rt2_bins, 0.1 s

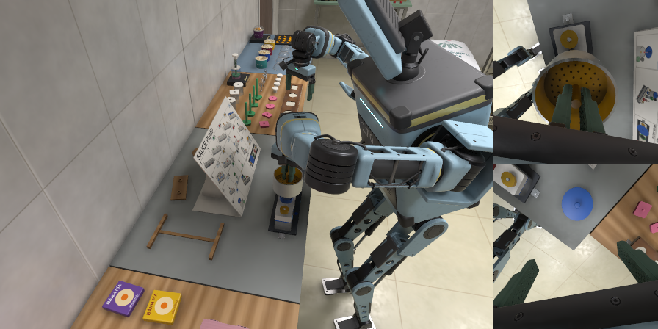R 251 -404 283, 1 -1 -100, 55 -84 1, 110. L 376 -2 185, 0 1 -100, 75 -67 0, 12. Base. Camera 582 783 916, -7 -76 -64, -99 11 -3

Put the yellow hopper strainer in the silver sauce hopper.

0 128 128 128 128 128 128 0 128 129 124 128 128 128 236 128 128 128
